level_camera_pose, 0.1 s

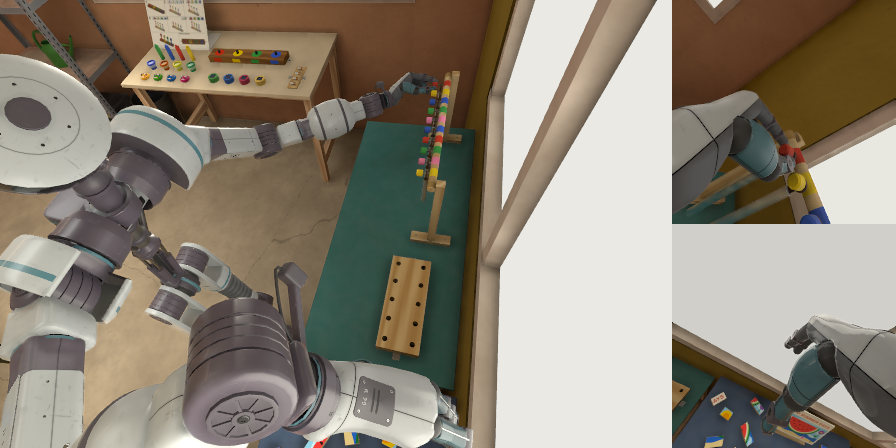R 6 508 49, 0 100 0, 97 0 -26, 119, tips 21 -14 152, 30 130 154, 6 130 155. L 262 925 1213, 97 0 -26, -26 0 -97, 9, tips 22 -37 153, 24 -77 155, 9 -56 78. Base. Camera 1253, -11 83 54, 99 13 0
R501627262500600500597500474119t500500500i500500500m500500500 L566731553597500474474500403009t500500500i500500500m500500500 B500500500

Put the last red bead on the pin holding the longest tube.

L566731553597500474474500403013t500503500i499497500
